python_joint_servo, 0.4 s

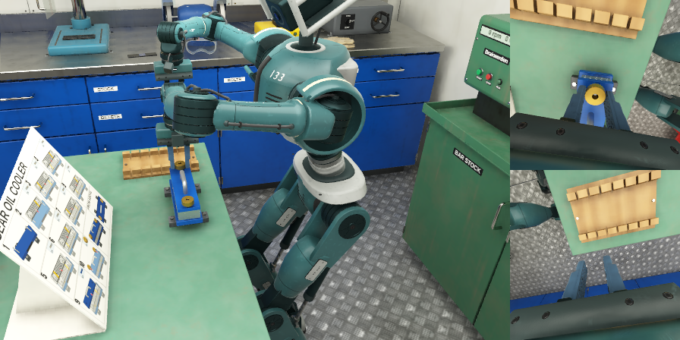R joints 102 68 -86 126 -78 99 -31, 349 -263 178, 0 0 -100, 100 1 0, 28. L joints 102 9 -105 103 -81 75 -4, 369 -32 81, 0 0 -100, -100 9 0, 30. Torso joints 379. Base. Camera 457 1102 750, -22 -82 -52, -97 25 2
right.servo_j([1.775, 1.182, -1.507, 2.201, -1.354, 1.728, -0.539])
right.gripper.move(0.028)
left.servo_j([1.773, 0.160, -1.829, 1.790, -1.419, 1.309, -0.076])
left.gripper.move(0.030)
torso.move(0.379)
base.move(0.000, 0.000, 0.000)

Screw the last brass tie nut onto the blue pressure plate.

right.servo_j([1.774, 1.183, -1.508, 2.202, -1.355, 1.727, -0.539])
left.servo_j([1.728, 0.164, -1.788, 1.783, -1.456, 1.353, -1.035])
left.gripper.move(0.001)
